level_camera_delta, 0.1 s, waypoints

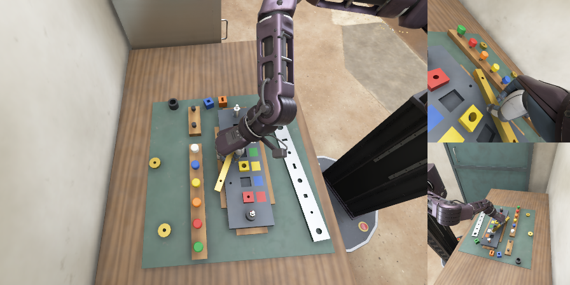R 21 549 237, 0 100 2, -98 0 -20, 2, tips 22 30 104, 13 51 105, 5 38 53, -8 36 47, -18 35 43. Base. Camera 599, -3 89 46, 100 3 0

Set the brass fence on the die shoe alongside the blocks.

R500502500500501500498t496518493i503481492m500500500r500499500l500500500 B500500500
